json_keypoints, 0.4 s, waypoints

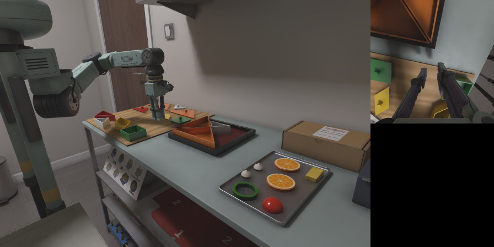R 568 -134 97, 1 -1 -100, -99 -11 -1, 24. Base. Camera -12 -836 369, 68 65 -33, 67 -74 -6
{"arm": {"points": [567.0, -133.0, 217.4, 589.7, -131.2, 97.6, 546.0, -136.1, 97.3]}, "base": [0.0, 0.0, 0.000]}

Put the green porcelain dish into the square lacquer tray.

{"arm": {"points": [517.4, -58.6, 207.4, 539.5, -61.3, 87.5, 495.8, -56.7, 87.4]}}
